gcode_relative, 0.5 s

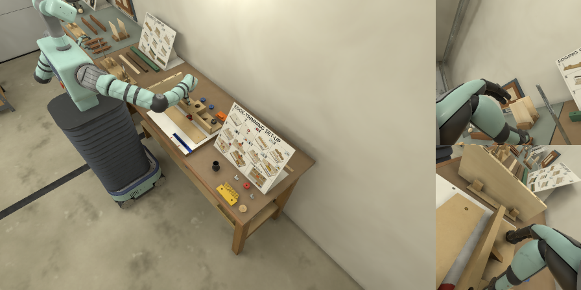R 481 -293 103, -5 -13 -99, 32 94 -14, 81, tips 13 -11 103, 20 89 104, 5 90 105. L 253 618 173, 78 14 -61, -46 -54 -71, 60, tips 12 -3 104, 18 -76 105, 4 -76 105. Base. Camera -139 -1324 1182, 39 46 -80, 76 -65 0

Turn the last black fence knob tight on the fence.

T1 G91 G1 X18.6 Y39.6 Z-4.1 A4.1 B-1.6 C0.0 S56.7
T1 M100 (thumb) 0.5 17.0 1.3
T1 M100 (index) 0.0 -16.2 1.6
T1 M100 (middle) -0.6 -14.2 0.3
T2 G91 G1 X0.0 Y0.0 Z0.0 A0.0 B0.0 C0.0 S60.6
